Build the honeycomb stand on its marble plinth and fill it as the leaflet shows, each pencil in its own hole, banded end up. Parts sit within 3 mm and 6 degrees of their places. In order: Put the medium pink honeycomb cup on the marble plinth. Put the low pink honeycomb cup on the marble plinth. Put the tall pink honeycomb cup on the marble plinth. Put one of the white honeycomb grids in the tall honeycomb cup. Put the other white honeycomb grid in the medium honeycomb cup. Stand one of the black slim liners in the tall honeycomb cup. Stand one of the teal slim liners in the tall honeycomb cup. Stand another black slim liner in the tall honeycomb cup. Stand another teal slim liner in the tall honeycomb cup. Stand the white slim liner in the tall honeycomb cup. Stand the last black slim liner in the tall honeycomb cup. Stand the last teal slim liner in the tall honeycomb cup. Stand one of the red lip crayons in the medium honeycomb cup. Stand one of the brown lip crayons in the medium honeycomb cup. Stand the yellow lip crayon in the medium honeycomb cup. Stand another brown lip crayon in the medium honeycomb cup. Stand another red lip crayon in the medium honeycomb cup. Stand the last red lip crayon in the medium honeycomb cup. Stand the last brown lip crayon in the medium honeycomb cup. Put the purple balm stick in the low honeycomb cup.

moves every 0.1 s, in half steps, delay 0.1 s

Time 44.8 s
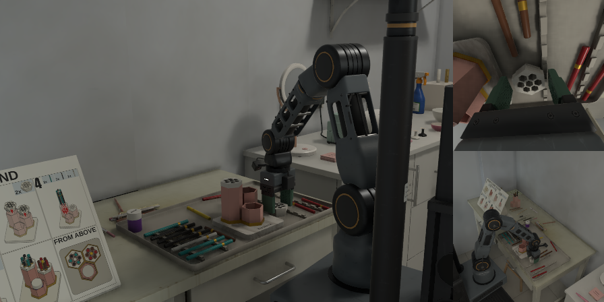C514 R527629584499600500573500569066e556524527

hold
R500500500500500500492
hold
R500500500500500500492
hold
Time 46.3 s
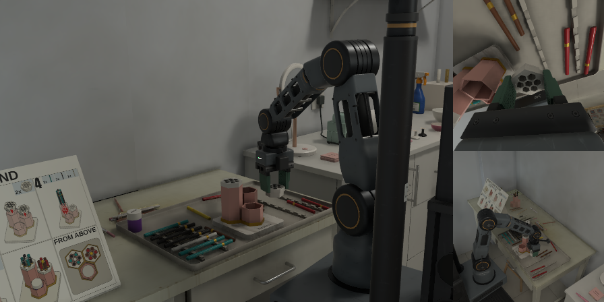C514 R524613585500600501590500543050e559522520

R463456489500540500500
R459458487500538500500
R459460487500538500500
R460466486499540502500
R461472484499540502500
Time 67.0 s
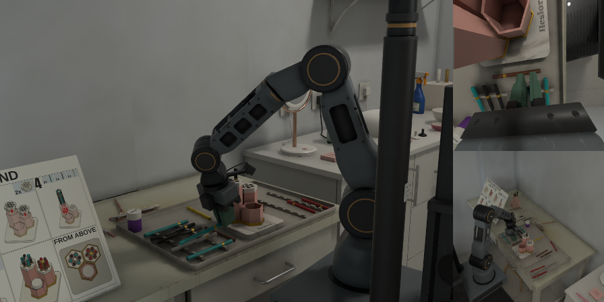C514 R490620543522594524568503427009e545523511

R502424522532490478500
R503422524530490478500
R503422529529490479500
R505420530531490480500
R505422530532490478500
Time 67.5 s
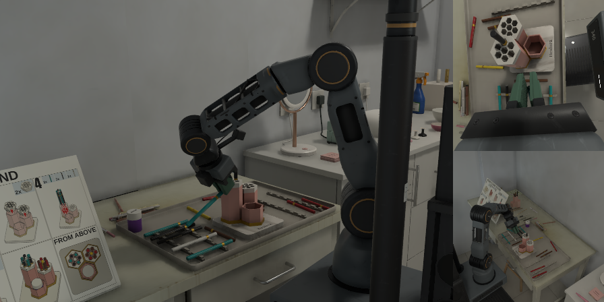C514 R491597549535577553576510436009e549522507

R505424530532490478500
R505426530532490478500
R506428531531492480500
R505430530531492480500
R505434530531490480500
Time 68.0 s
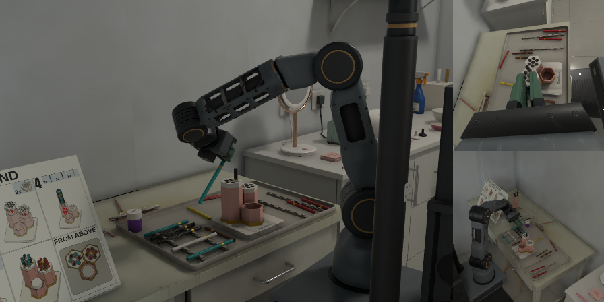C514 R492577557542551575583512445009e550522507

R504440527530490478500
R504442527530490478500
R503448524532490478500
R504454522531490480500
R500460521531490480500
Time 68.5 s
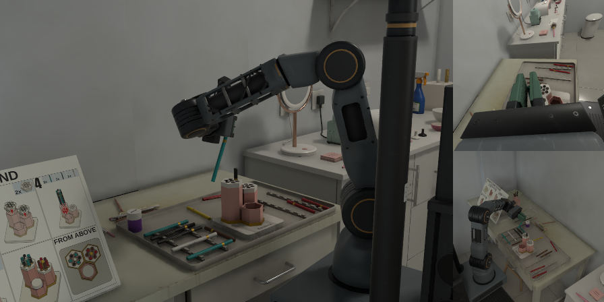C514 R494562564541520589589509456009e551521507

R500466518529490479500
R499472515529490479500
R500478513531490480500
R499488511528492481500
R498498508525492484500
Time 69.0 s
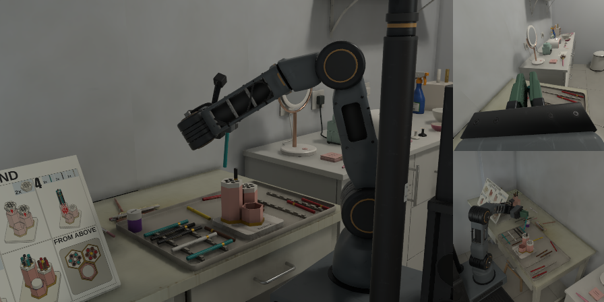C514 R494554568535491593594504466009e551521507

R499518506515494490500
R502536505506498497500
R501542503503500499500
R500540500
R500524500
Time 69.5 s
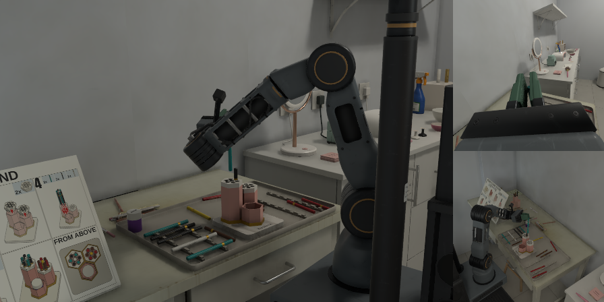C514 R493560570530476593595500469009e546523509

hold
hold
hold
R500508500
R500518500
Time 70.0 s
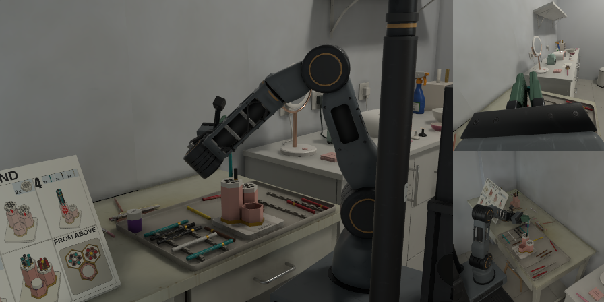C514 R493563570530476592595500469009e545523509

R499534502
R500550500
R500566500
R500576500
R500572500
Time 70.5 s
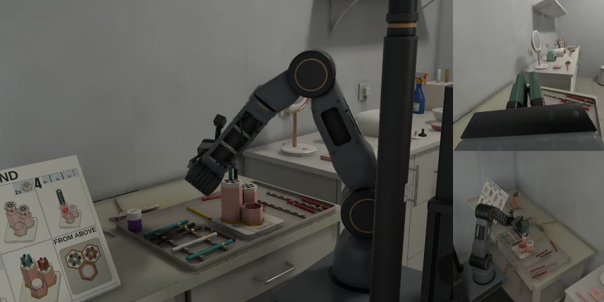C514 R493576570530476592595500469009e538526511

R502560501
R502544501
R500528500
R500512500
hold
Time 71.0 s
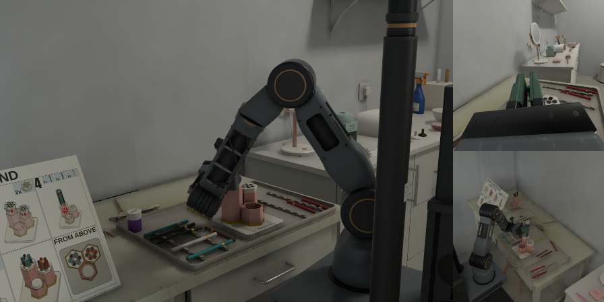C514 R494588570530476592595500469009e528531513

hold
hold
R500500500500500500511
hold
hold
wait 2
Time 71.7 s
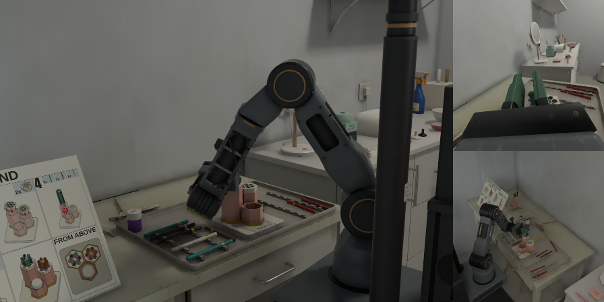C514 R494588570530476592595500469020e527531513

hold
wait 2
R494496486496500503500
R490494472494502503500
R490498472486504509500
R492504482478506516500
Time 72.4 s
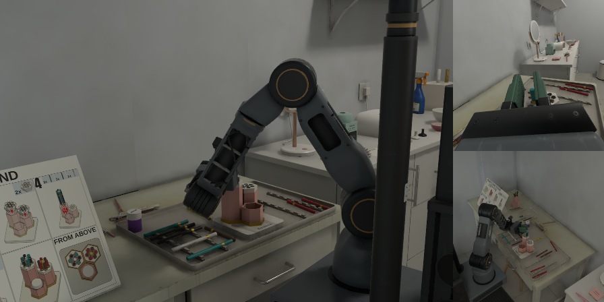C514 R492587566531480593595501468020e528531511

R491508486472508519500
R489510487469510520500
R487516491468510522500
R487518491468508522500
R485522490468508522500
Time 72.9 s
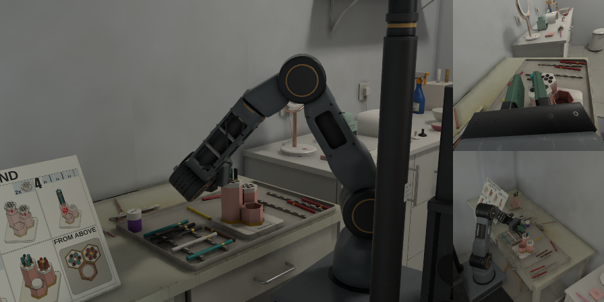C514 R489591562539515591591509459020e533528509

R482526491468508522500
R481528492468508522500
R483528493466508521500
R483530493466510521500
R480532494469510520500
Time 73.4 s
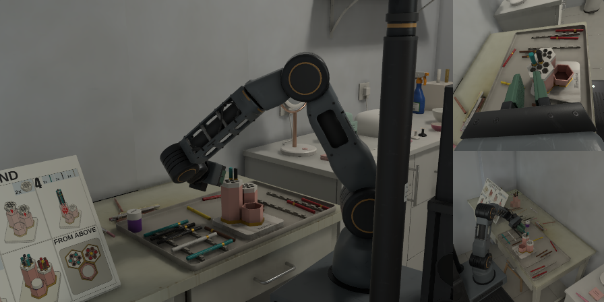C514 R484598560540548578585512449020e534528510

R480534494469508520500
R480536494468508522500
R480536494468508522500
R480536494468508522500
R482534495468508522500
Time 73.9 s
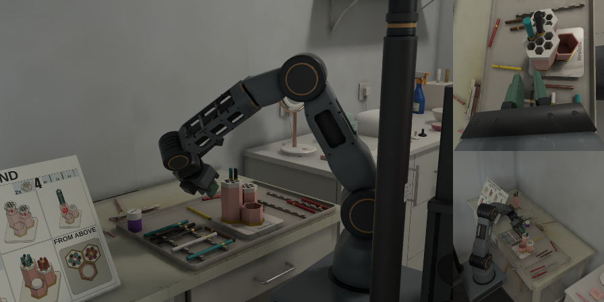C514 R479607558535573559579512440020e533528512

R482534495468510522500
R482534495468510522500
R485534494468508522500
R487532495468508522500
R487530495469508520500
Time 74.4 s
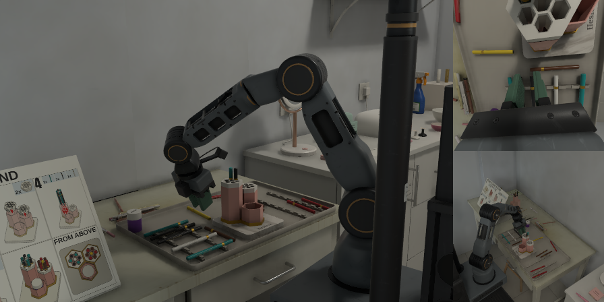C514 R474617557521593529571507430020e533529517

R489530494469508520500
R492528494472508519500
R495530497480504512500
R498532499490502506500
R500522500
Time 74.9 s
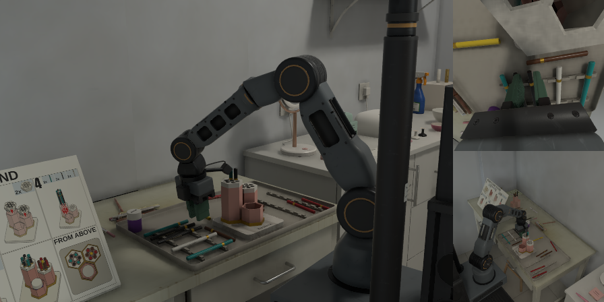C514 R472625556509599509566500425020e532530521

R501506498499500502500
hold
hold
R500512500
R500524500
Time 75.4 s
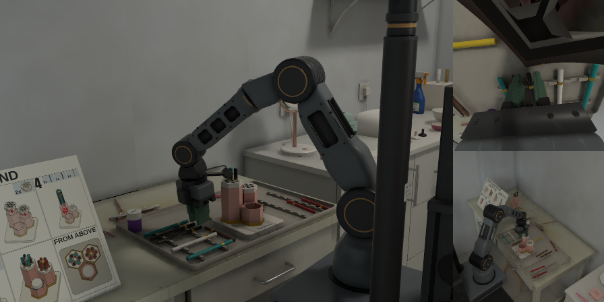C514 R472626556508599508566501425020e532530521

R500528500
R500522500
hold
hold
R500500500
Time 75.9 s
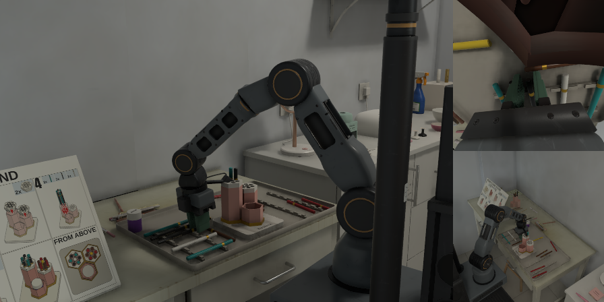C514 R472631556508599508566501425020e530532522

hold
R500500500500500500496
hold
R500500500500500500496
R500500500500500500496
hold
R500500500500500500497
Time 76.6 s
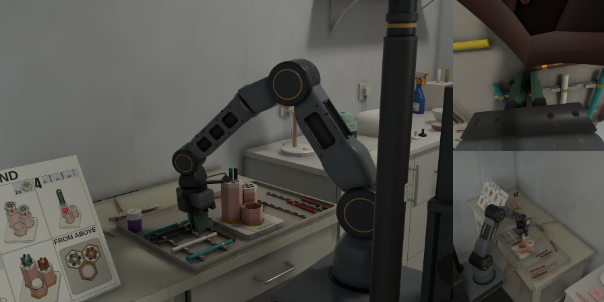C514 R472631556508599508566501425012e530532522

hold
R500500500500500500497
hold
hold
R500498500
R500482500
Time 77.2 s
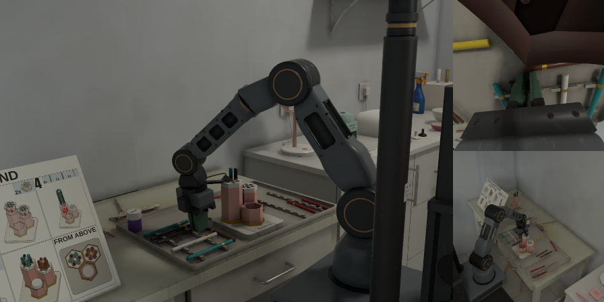C514 R472631556508599508566501425009e530532522

R502460501504500497500
R503442504514496491500
R503434506521494486500
R506428510527492483500
R510428510529490479500
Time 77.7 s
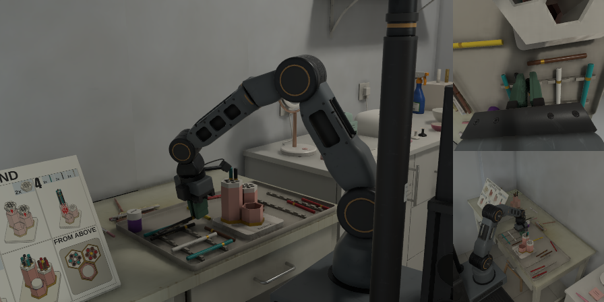C514 R473619556515597519569504428009e534528518

R512426511531490480500
R513428509531490480500
R517426511531492480500
R517426511529492479500
R518428512529490479500
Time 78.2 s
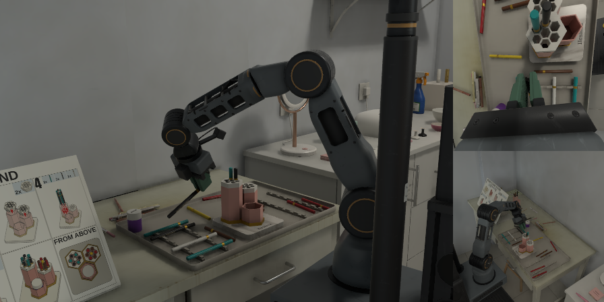C514 R477599559528584547576510436009e538526513

R519428510529490479500
R521430511532492478500
R521432511532492478500
R521434511531490480500
R521436511531490480500
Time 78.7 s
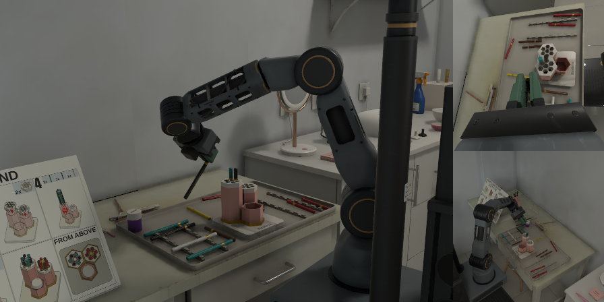C514 R482580562537561570583511446009e543524509

R519440510531492480500
R518446509529492479500
R519450508529490479500
R517454507531490480500
R514462508531490480500
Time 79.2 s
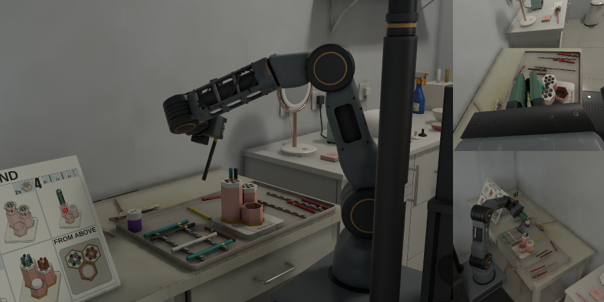C514 R487565565538532587590509457009e548522507

R512468507531492480500
R511474506531492480500
R509480505531490480500
R506488506528490481500
R504498505524494485500
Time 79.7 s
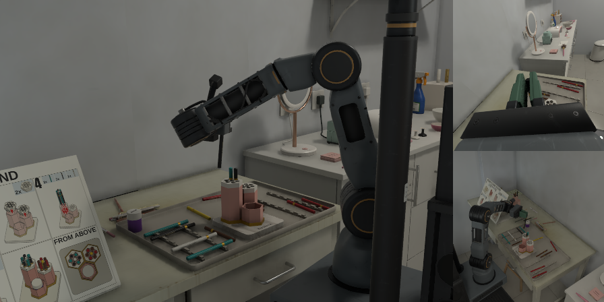C514 R490558566534502594594504466009e549522507

R502518505515496490500
R502536505507498495500
R503544504
R501540503
R500524500
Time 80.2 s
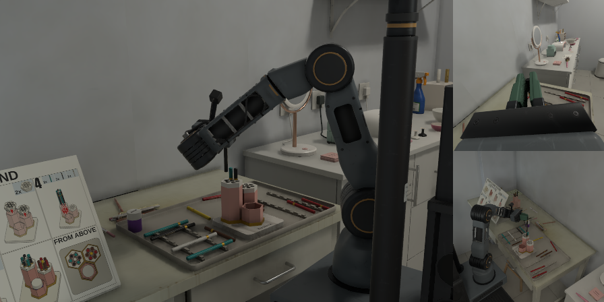C514 R491565568530488594595500469009e544523508

R500508500
hold
hold
R500510500
R500522500
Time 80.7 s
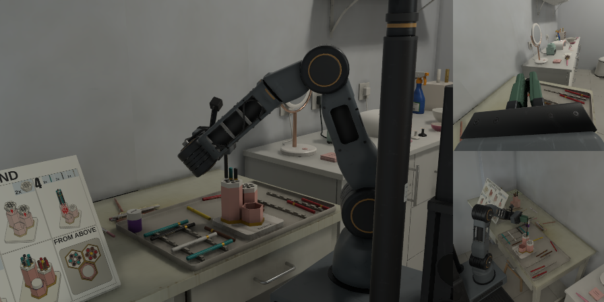C514 R491567568531488594595501469009e543524508

R500542500
R500560500
R500574500
R500580500
R500576500
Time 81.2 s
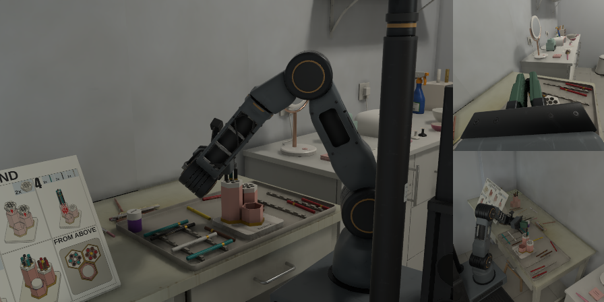C514 R491581568531488594595501469009e536527510

R500566500
R500548500
R500530500
hold
R500504500
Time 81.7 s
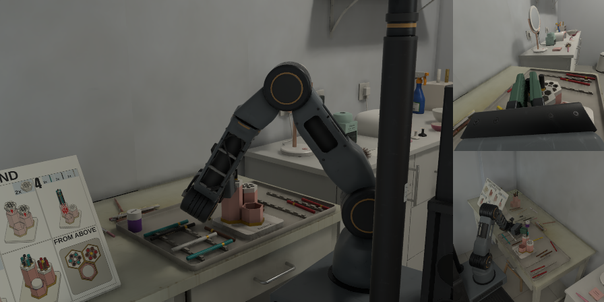C514 R491595567531488594595501469009e525533512

hold
hold
R502498501498500499511
hold
R500500500500500500500
hold
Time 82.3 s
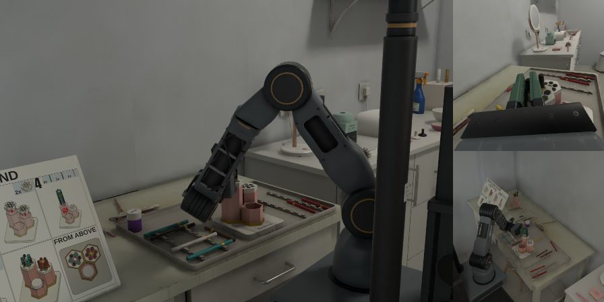C514 R491595568531489595595500469016e525533512

hold
hold
hold
R496494486499500502500
R492490473496502503500
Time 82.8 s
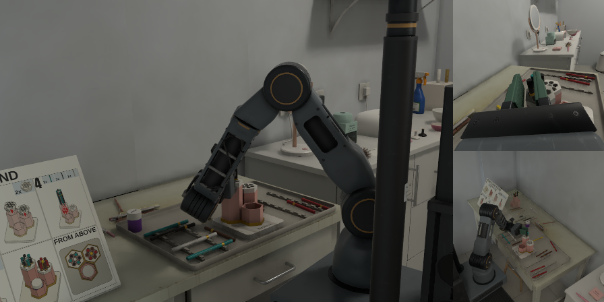C514 R491595567531489594595500469020e525532511

R494494469486504509500
R495500475479506514500
R499502477474508518500
R501508478472510519500
R503512477470510518500
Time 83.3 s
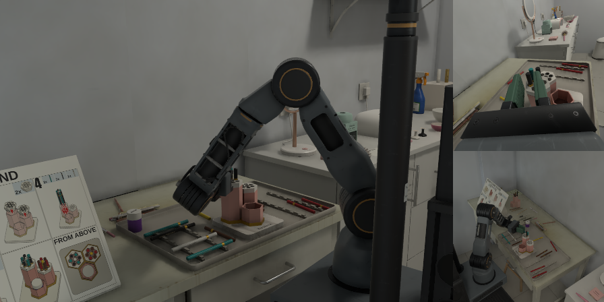C514 R489594560536508593593505464020e531529508

R502514476470510518500
R502516474469510520500
R503518472471508521500
R503522472471508521500
R505524473469510520500
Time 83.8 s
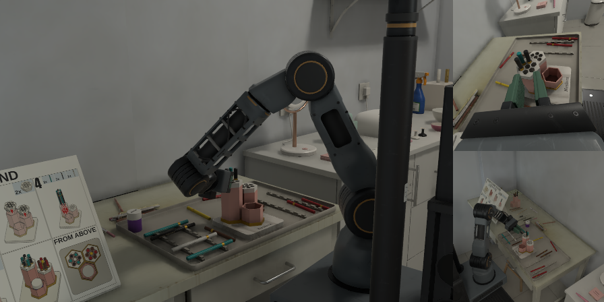C514 R490599553539539584588510454020e537526506

R505524473469510520500
R505524473469510520500
R503528472469510520500
R503530472469510520500
R505530473472510519500
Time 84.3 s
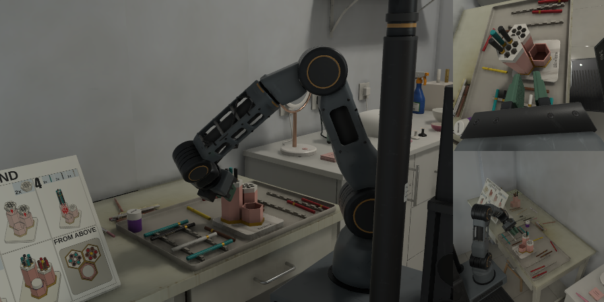C514 R491606545536567565582511443020e543524506

R505530473470510518500
R504530475469508520500
R504530475469508520500
R505530478469510520500
R501528480469510520500
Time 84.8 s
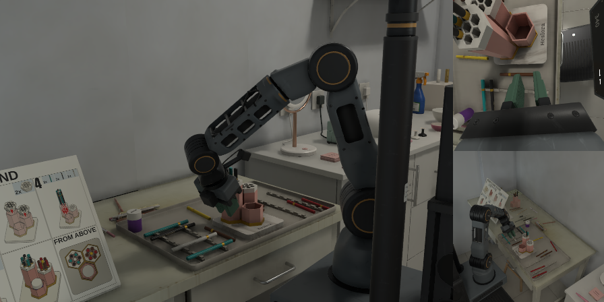C514 R492614538527587541575508434020e549522507

R501528480469510520500
R500528482471508521500
R500526487472508519500
R499526488475508516500
R499528493483506511500
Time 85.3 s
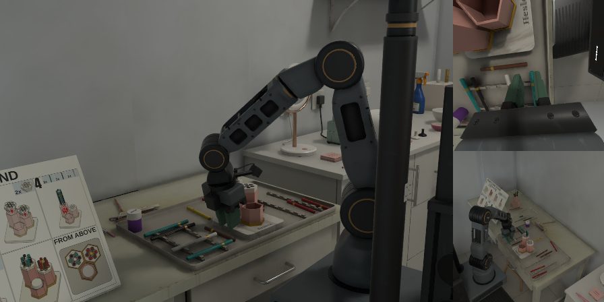C514 R492621534512598514568502427020e552521508

R499530497
R500520500496500503500
hold
hold
hold
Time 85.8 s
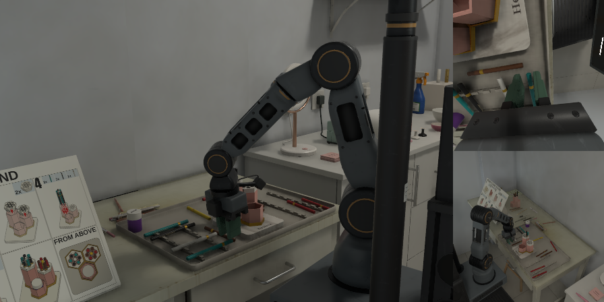C514 R492626533508599508567500425020e550522510

R500512500
R500524500
R501528498
R501522498
hold
